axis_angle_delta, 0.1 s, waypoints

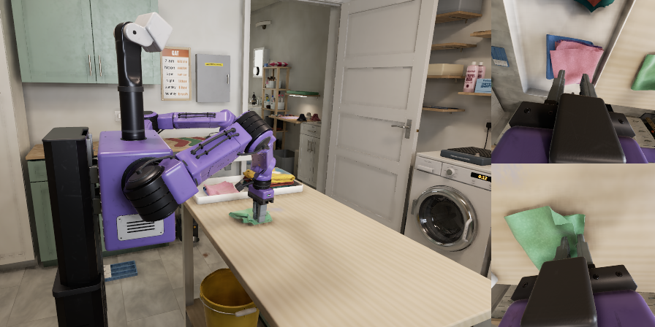R 482 100 858, -1 6 -100, 23 -97 -6, 18. L 464 432 972, 0 0 -100, 3 -100 0, 32. Base. Camera -8 -959 1357, 37 90 -24, 93 -37 2

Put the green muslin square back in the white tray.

right position: 0.1 -0.4 0.0; rotation: -0.84 0.52 0.14 0.4; gripper: 1.4
left position: 0.0 0.0 0.0; rotation: -0.86 0.03 0.51 0.4
base: 0.0 0.0 0.0
